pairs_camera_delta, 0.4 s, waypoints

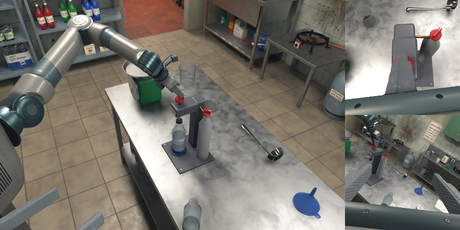R -190 176 509, 57 -36 74, 82 15 -56, 128. L 36 -91 1207, 47 41 78, 55 55 -63, 0. Camera 1112, 0 -75 -66

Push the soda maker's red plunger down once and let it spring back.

R: position x=+2 y=-2 z=+2 rotation rx=-0.1 ry=+0.0 rz=+0.0 | L: position x=+0 y=-22 z=-19 rotation rx=-0.7 ry=-1.0 rz=+1.1 grip=+25
